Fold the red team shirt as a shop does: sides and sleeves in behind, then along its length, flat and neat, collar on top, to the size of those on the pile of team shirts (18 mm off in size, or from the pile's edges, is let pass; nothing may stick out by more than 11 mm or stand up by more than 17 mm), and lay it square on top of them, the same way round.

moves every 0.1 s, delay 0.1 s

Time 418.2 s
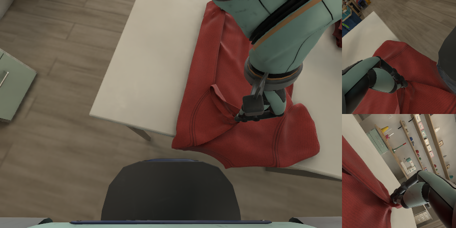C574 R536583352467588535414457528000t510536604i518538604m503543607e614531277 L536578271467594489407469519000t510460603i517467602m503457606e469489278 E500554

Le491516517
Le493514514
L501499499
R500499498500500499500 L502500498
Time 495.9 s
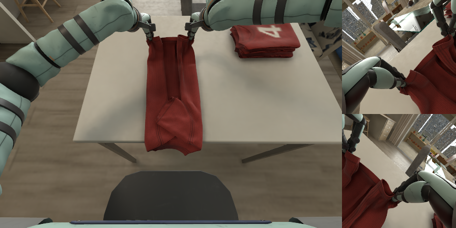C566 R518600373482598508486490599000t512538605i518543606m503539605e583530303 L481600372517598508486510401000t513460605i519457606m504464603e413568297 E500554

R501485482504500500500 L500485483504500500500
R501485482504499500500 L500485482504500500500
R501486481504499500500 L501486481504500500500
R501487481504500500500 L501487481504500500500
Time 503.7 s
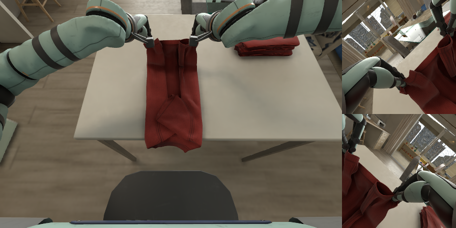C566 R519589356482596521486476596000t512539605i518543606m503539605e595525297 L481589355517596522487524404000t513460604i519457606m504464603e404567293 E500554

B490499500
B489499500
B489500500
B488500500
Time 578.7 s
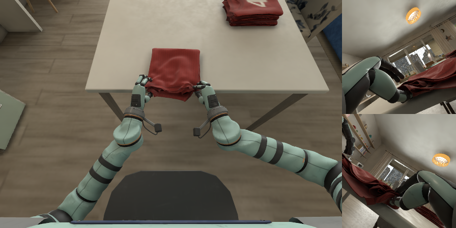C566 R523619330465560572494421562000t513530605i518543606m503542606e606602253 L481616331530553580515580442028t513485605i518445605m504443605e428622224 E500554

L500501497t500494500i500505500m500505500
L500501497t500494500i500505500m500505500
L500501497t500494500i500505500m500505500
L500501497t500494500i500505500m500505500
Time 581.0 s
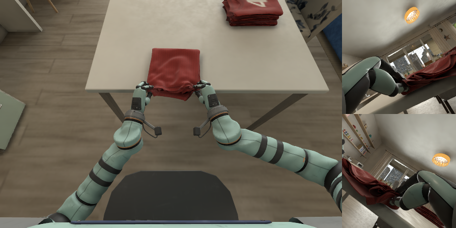C566 R523618330466561572494422563000t513530605i518543606m503542606e606602253 L481618330530555578513579440001t513471605i518457606m503457606e426621223 E500554

R501487503496502500500 L498488503495502502500
R501485503495502500500 L499485503494502503500
R500484503493501500500 L500484504493503503500
R501483504493501500500 L499484505492503502500
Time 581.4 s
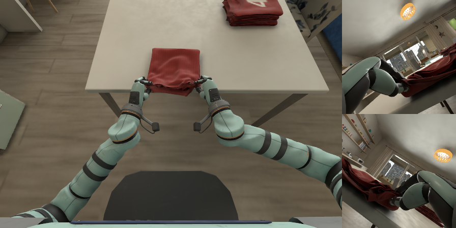C566 R523613331467566568496427569000t513530605i518542606m503542606e607600256 L481613331530562573509574433001t513472605i518458606m503457606e420620231 E500554

R501483505493502500500e501492514 L499484505492502502500
R501483506493502501500e500491515 L500484505492502502500
R500484506493501501500e499492515 L500484506492502501500
R500484506493501500500e498492515 L500484507492502501500
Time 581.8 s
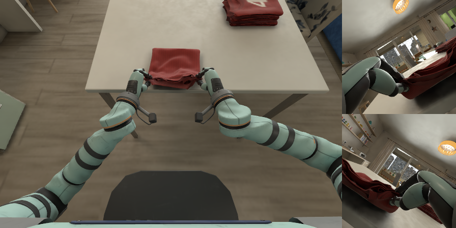C566 R524607334468572562498434575000t513529605i518542606m503542606e607597261 L481607333531570565505567426001t513472605i518458606m503458606e418618239 E500554

R500484506493501500500 L500484507492502502500
R500485506494501500500 L500485506493501502500
R500488505495501500500 L499487505494501501500
R500490504496501500500 L499489504496501501500
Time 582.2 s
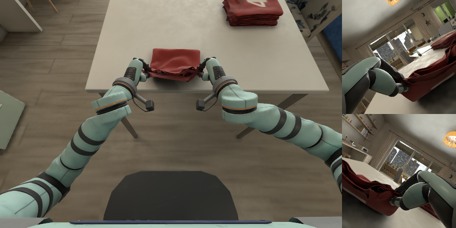C566 R524601337469578554499443582000t513529605i518542606m503542606e606594267 L481601336531578554501557418001t513472605i518458605m503458606e419616251 E500554

R500492503497501500500 L499492503497501501500
R500494502498501500500 L500494501
L500496500499500500500
hold
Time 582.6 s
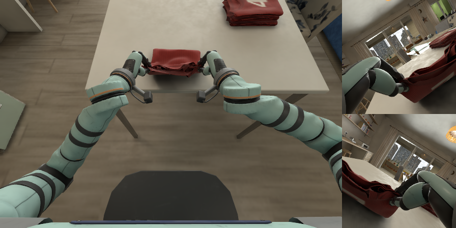C566 R524598338469581551500447585000t513529605i518542605m503542606e605593270 L481598338531581551499553415001t513472605i518458605m503458606e420615254 E500554

hold
hold
R500497499499500500500 L500497500499500500500
R500495500498500500500 L500495501498500500500
R500492502497500500500 L500493502497500500500
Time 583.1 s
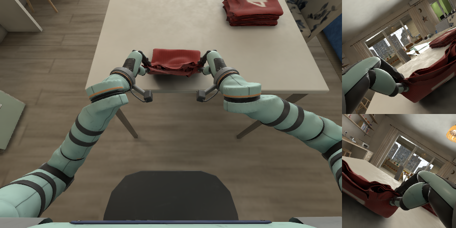C566 R524598338469581550500448585000t513529605i518542605m503542606e605592270 L481598338531581549500552415001t513472605i518458605m503458606e421615255 E500554

R500489503496500500500 L500490503496500500500
R500486504494499500500 L500487504494500500500
R500484505493499500500e499485516 L499484505493500500500e509493521
R500482505492500500500e498484518 L500482505492500500500e511491523
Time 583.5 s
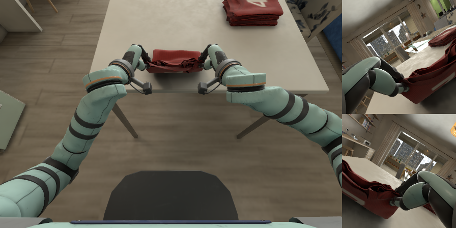C566 R524595340469584544500453588000t513529605i518542605m503542606e605590273 L481595339531584544500547412001t513472605i518458605m503458605e423614259 E500554

R499482505492500500500e496484517 L500481505492500500500
R500481505492500500500 L499480505492500500500
R500480504492500500500 L500480504492499500500
R500480503492500499500 L500481503492499500500e511486524
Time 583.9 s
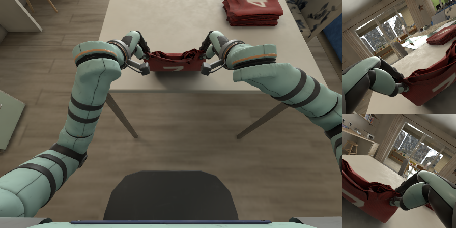C566 R524588342469589534499464593000t513529605i518542605m503541606e604583280 L481588342531589534500536407001t513472605i518458605m503458605e429610269 E500554

R500480502492500499500 L499481503492500500500e502482525
R499480502493500500500 L499480503493500500500e505483523
R499479502493500500500 L499479502494500500500e510484520
R500479502493500500500 L500479501494500500500e506482520
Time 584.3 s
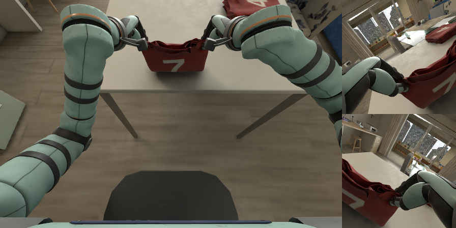C566 R524579343469592523499475597000t512529605i518542605m503541606e602575287 L481580343531592523500524403001t513472605i518458605m503458605e433603279 E500554

R500479502494500500500 L500479501494500500500e500478521
R500479501494500500500 L500479502493500500500e502478520
R500479501494500500500 L499479502493500500500e505479519
R500479501494500500500 L499479501494500500500e499477518
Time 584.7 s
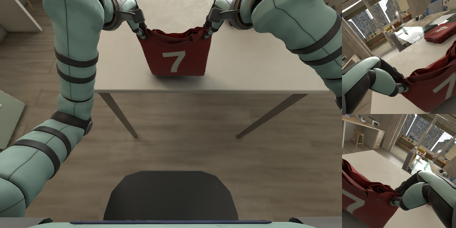C566 R524570344469594513499486599000t512529605i518542605m503541606e600564292 L481570344531594513500513401001t513472605i518458605m503458605e436592290 E500554

R499480501494500500500 L499480500495500500500i496528482e489474517
R499482500495500500500 L500482499495500500500e486475515
R499486499496500500500 L499486499496500500500e488479511
R499490499 L499490499497500500500e490485507
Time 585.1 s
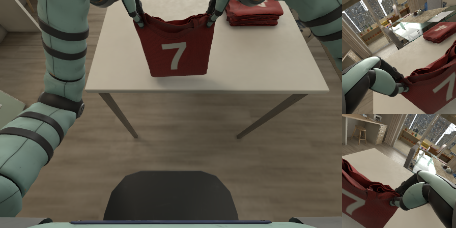C566 R524563344469595506499494600000t512529605i518542605m503541606e599558295 L481564344531595506500506400001t513472605i518458605m503458605e432584295 E500554

R500493499499500500500 L500492498e492489505
R500495499
L499497499
hold
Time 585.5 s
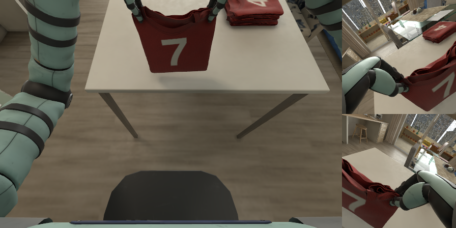C566 R524561344469595503499496600000t512529605i518542605m503541606e599555295 L481561344531595504500504400001t513472605i518458605m503458605e428578297 E500554

hold
hold
R500498498 L500497498e497497500
R500491498e507479496 L500491497e471472500
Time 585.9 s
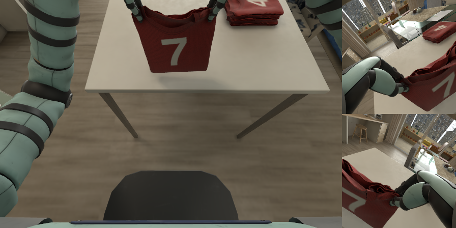C566 R524561344469595503499496600000t512529605i518542605m503541606e599555295 L481561344531595504500504400001t513472605i518458605m503458605e427578297 E500554

R500482497e511456491 L500482497e452443497
R499474496e509450488 L498474496e455430492
R499474497e505455489 L498473497e466433489
R500478499e502463491 L499478499e476441488
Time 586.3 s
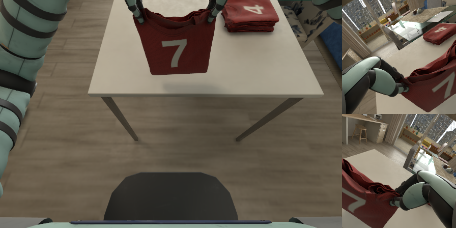C564 R524560347469595503499496600000t512529605i518542605m503541606e602546295 L481560347530595504500504400001t513472605i518458605m503458605e412563299 E500554

R501485501e501471492 L499486502e484452488
R501495502e501482495 L499495502499500499500e489467492
Re500493499 L499499501e494484497
R500500500 Le498497500
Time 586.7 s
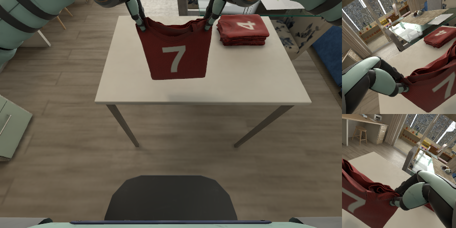C562 R524564353469595503499496600000t512529605i518542605m503541606e603542297 L481564353531595504500504400001t513472605i518458605m503458605e404551300 E500554

L500497500
R500497498500500500500
hold
hold
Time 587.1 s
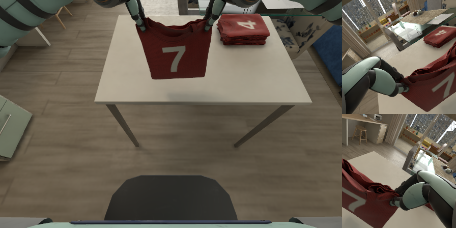C562 R524564352469595503499497600000t512529605i518542605m503541606e603541296 L481564352531595503500503400001t513472605i518458605m503458605e403549299 E500554

hold
hold
hold
hold
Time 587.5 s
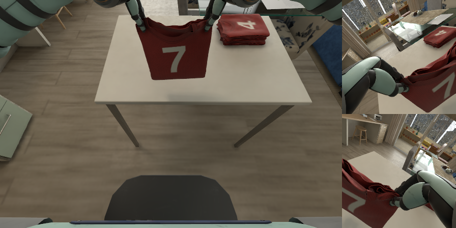C562 R524564352469595503499497600000t512529605i518542605m503541606e603541296 L481564352531595503500503400001t513472605i518458605m503458605e403550299 E500554

hold
hold
hold
hold
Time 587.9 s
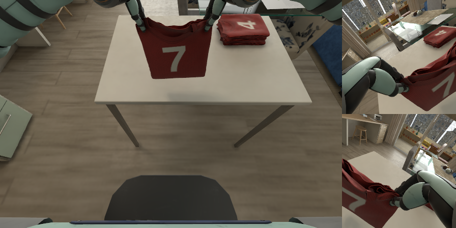C562 R524563352469595503499497600000t512529605i518542605m503541606e603541296 L481564352531595503500503400001t513472605i518458605m503458605e403549299 E500554

hold
hold
hold
B500499500
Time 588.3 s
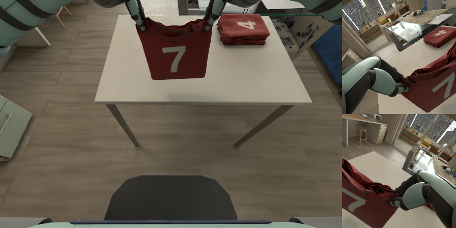C562 R524563352469595503499497600000t512529605i518542605m503541606e603541296 L481564352531595503500503400001t513472605i518458605m503458605e403549299 E500554

B499496502
R500498499 B497491506
B495485509
B493480512
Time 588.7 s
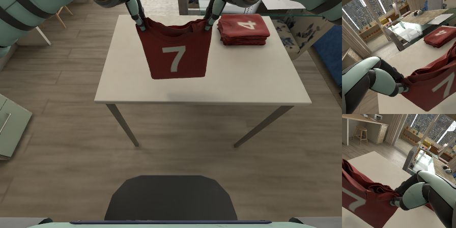C562 R524563352470595503499497600000t512529605i518542605m503541606e605541296 L481564352532595503500503400001t513472605i518458605m503458605e405549298 E500554

B491475515
L502498498 B490469518
B489464521
B488460523
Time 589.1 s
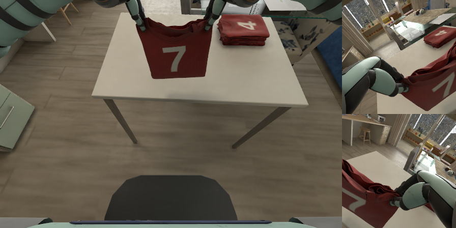C562 R524563352469595503499497600000t512529605i518542605m503541606e605541297 L481563352531595503500503400001t513472605i518458605m503458605e405549298 E500554

B486456526
B485451529
B484447530
B483443532
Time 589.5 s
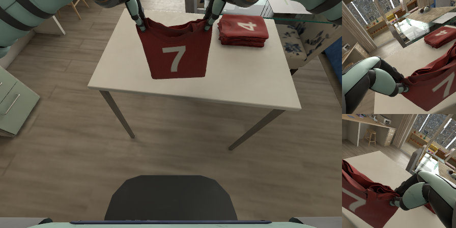C562 R524563352469595503499497600000t512529605i518542605m503541606e604541296 L481564352531595503500503400001t513472605i518458605m503458605e404549299 E500554

B482440535
Li496528482 B481438536
B480436537
B480434539
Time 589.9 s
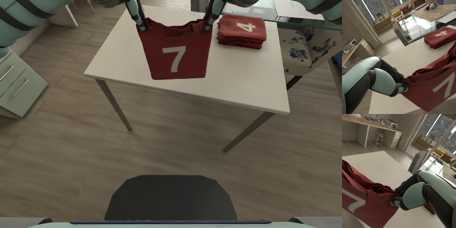C562 R524563352469595503499497600000t513529605i518542605m503541606e606541297 L481564352531595503500503400001t512472605i518459605m503458605e405550297 E500554

B480432540
B480431540
B480430540
B479430541
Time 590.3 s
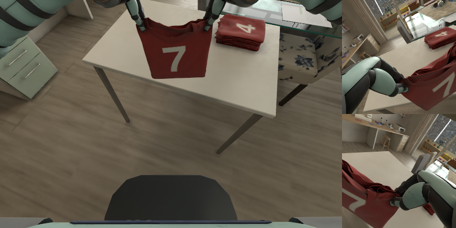C562 R524563353469595503499497600000t513529605i518542605m503541606e603541297 L481564353531595503500503400001t512472605i518459605m503458605e403550300 E500554

B479431541
Li496528482 B480431540
B480432539
B480434538
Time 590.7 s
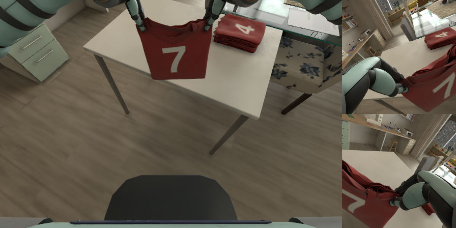C562 R524563353469595503499496600000t513529605i518542605m503541606e606541297 L481563353531595503500503400001t512472605i518459605m503458605e405550297 E500554

B481436537
Lt508454471m502516490 B482439536
B482441534
B483444532
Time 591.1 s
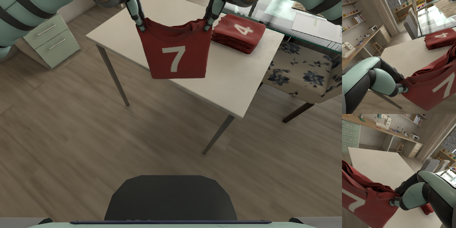C562 R524563353469595503499497600000t513529605i518542605m503541606e603541297 L481563353531595503500503400001t512472605i518459605m503458605e402550300 E500554

B484448530
B485452528
B486456526
B488461523
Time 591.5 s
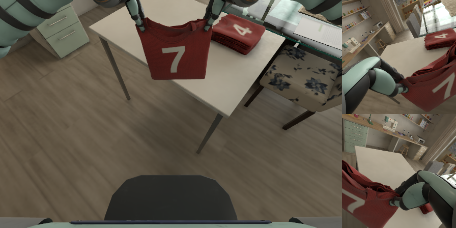C562 R524563353469595503499497600000t513529605i518542605m503541606e603541297 L481563353531595503500503400001t511472605i518459605m503458605e402550300 E500554

B489466520
B491470517
B492475514
B494481511
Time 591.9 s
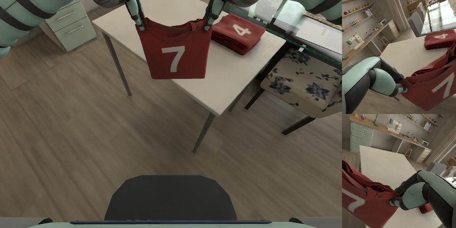C562 R523563353469595503499497600000t513529605i518542605m504541606e603541297 L481563353531595503500503400001t511472605i518459605m503458605e403550299 E500554

B496487508
B497492505
hold
B501496502
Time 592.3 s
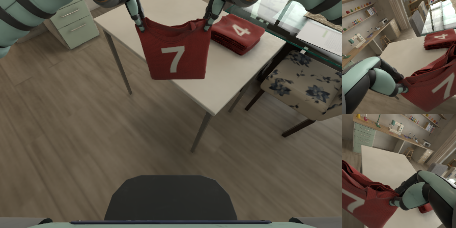C562 R523563353469595503499497600000t513529605i518542605m504541606e602541297 L481564352531595503500503400001t511472605i518459605m503458605e402550299 E500554

B502492505
B503486508
B504480510
B505474512
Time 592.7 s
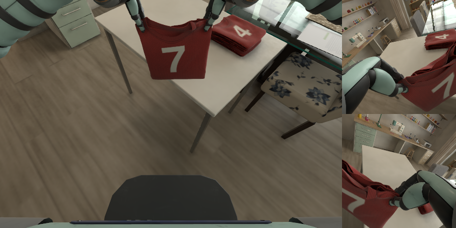C562 R524563353470595503499497600000t513529605i518542605m504541606e606541297 L481564352532595503500503400001t511472605i518459605m503458605e405550299 E500554

B506469515
B507464518
B509459521
B510455523
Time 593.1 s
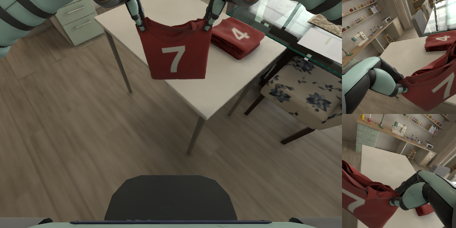C562 R524563353469595503499497600000t513529605i518542605m504541606e605541298 L481564352531595503500503400001t511472605i518459605m503458606e405550299 E500554

B510450525
B511446527
B512442529
B513439531
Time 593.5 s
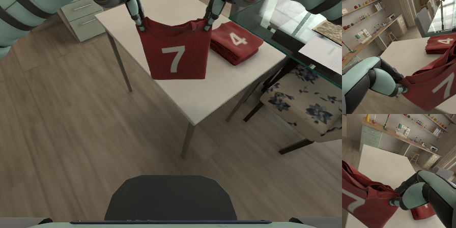C562 R524563353469595503499497600000t513529605i518542605m504541606e604541297 L481564352531595503500503400001t511472605i518459605m503458606e403550299 E500554

B514436532
B515434533
B515432535
B515431535
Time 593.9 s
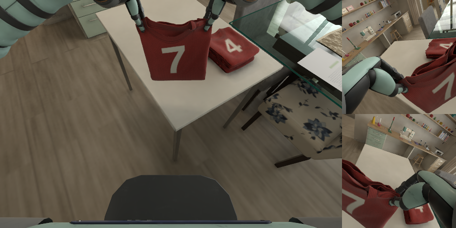C562 R524563353469595503499497600000t514529605i518542605m504541606e603541297 L481563353531595503500503400001t510472605i518459605m503458606e403550300 E500554

B515430535
B516429536
B516429536
B515429536
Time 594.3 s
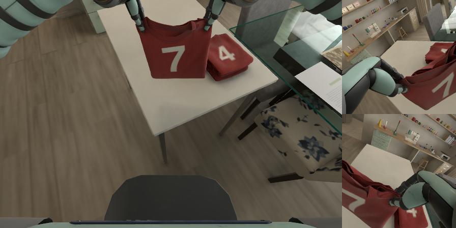C562 R524563353469595503499496600000t514529605i518542605m504541606e606541299 L481563353531595503500503400001t510472605i518459605m503458606e406550299 E500554

B515430535
B515432534
B515433534
B514435533
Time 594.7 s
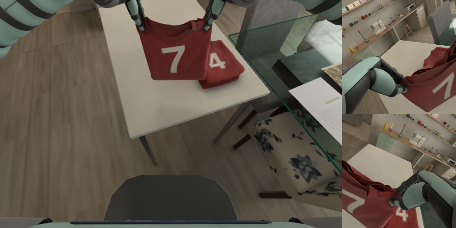C562 R524563353469595503499497600000t514529605i518542605m504541606e603541297 L481563352531595503500503400001t510472605i518459605m503458606e402550300 E500554

B513438531
B513441530
B512444528
B511448526
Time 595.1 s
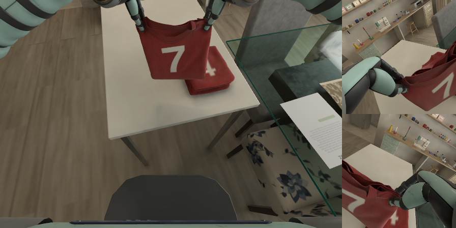C562 R524563353469595503499497600000t514529605i518541605m504541606e603541297 L481563352531595503500503400001t510472605i518459605m503458606e402550299 E500554

B510452524
B509457522
B508462520
B507467517
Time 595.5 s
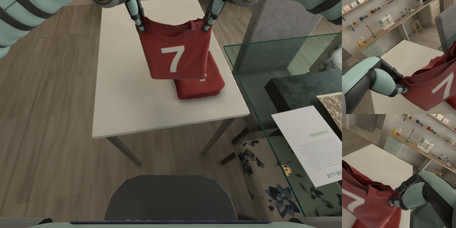C562 R523563352469595503499497600000t514529605i518542605m504541606e604541298 L481564352531595503500503400001t509472605i518459605m503458606e403549299 E500554

B506471514
B505477511
B503483509
B502489506
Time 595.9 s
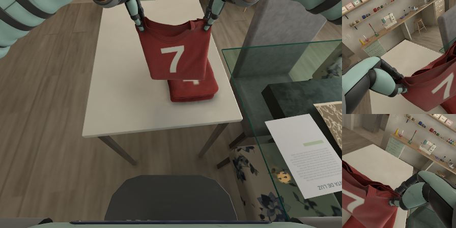C562 R523563352469595503499497600000t514529605i518542605m504541606e603541297 L481564352531595503500503400001t509472605i518459605m503458606e402549299 E500554

B501494503
hold
hold
Li496528482
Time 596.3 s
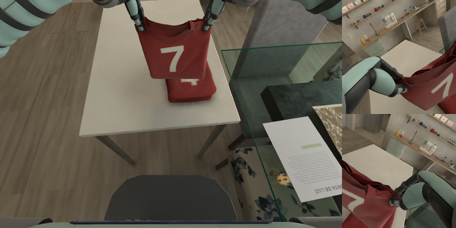C562 R523563352469595503499497600000t514529605i518542605m504541606e603541296 L481564352531595503500503400001t509472605i518459605m503458606e402549299 E500554

hold
hold
hold
hold
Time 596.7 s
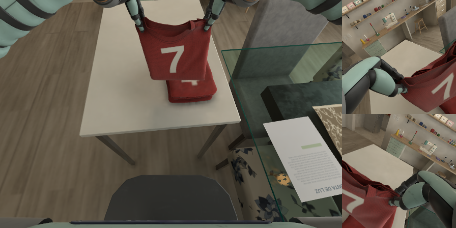C562 R524563352469595503499497600000t514529605i518542605m504541606e603541296 L481564352531595503500503400001t509472605i518459605m503458606e403549299 E500554

hold
hold
hold
hold
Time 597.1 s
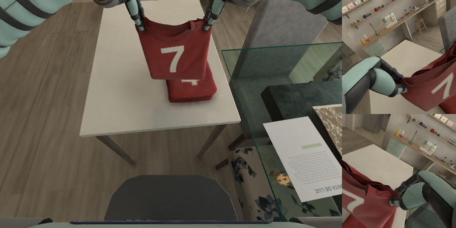C562 R524563352469595503499497600000t514529605i518542605m504541606e603541296 L481564352531595503500503400001t509472605i518459605m503458606e403549299 E500554

hold
R501499498 L501498498
R502499497 L502499496
R504499496500499500500 L504499495500499500500
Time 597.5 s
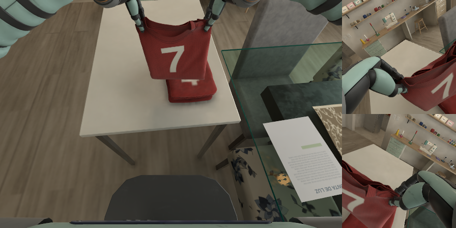C562 R524564352469595503499497600000t514529605i518542605m504541606e604541296 L481564352531595503500503400001t509472605i518459605m503458606e403549299 E500554

R506500495500499501500 L506499494500498501500
R508501494500499501500 L508499492
R509501493499498501500 L509499490499499501500
R509501493499498501500 L510499490499498501500
